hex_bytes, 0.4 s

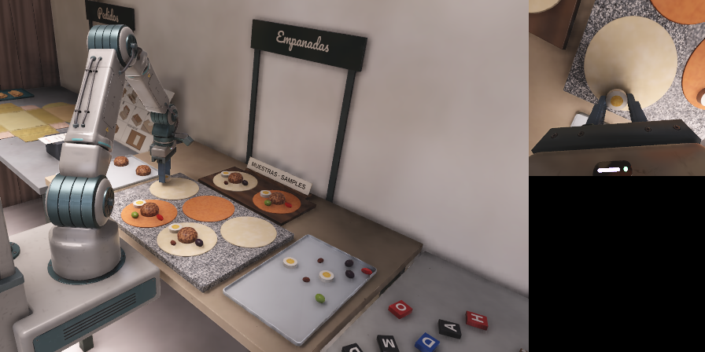R -290 623 1276, 0 100 -1, -14 -1 -99, 37. Base. Camera 1489, 4 42 91, 100 -9 0

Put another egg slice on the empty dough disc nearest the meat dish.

7EF7F787880080080090D800800800
